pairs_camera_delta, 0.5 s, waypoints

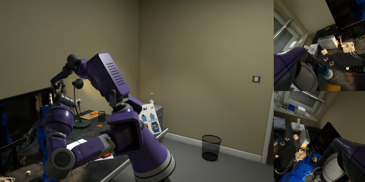R -480 15 1377, -1 97 23, -97 5 -25, 0, tips 15 34 124, 16 55 125, 6 43 69, -10 41 62. L -440 235 1072, -2 97 23, 100 1 3, 96, tips 15 12 123, 21 -106 124, 4 -106 125, -13 -107 122. Base. Camera 908, 1 -97 -23

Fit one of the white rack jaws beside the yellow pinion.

R: position x=-86 y=+24 z=-19 rotation rx=-0.2 ry=+0.1 rz=+0.0 grip=-1 thumb thumb_x=+0 thumb_y=+3 thumb_z=-1 index index_x=+0 index_y=-3 index_z=-1 middle middle_x=+0 middle_y=+0 middle_z=+1 ring ring_x=+0 ring_y=-1 ring_z=+0 | L: position x=+0 y=+0 z=+0 rotation rx=+0.1 ry=+0.0 rz=+0.0 | base forward=+0 left=+0 turn_left=+0.0
